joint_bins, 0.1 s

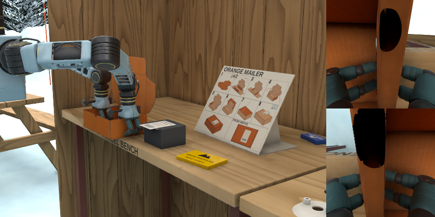R joints 99 46 -121 100 90 -66 -37, 469 -222 856, 0 -3 -100, 0 100 -3, 3, tips 19 -10 107, 19 9 107, -19 9 108, -19 -10 108. L joints 87 13 -106 83 88 -77 -20, 469 25 857, 0 7 -100, 0 100 7, 8, tips 19 11 107, 19 -13 107, -19 -13 107, -19 10 107. Torso joints 701. Base. Camera -294 -1544 1289, 56 80 -20, 82 -58 0

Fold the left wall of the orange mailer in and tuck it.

128 120 128 123 131 129 130 0 128 128 128 128 128 128 128 128 128 128 128 128 128 134 128 131 127 129 126 14 128 128 128 128 128 128 128 128 128 128 128 128 128 128 128 128
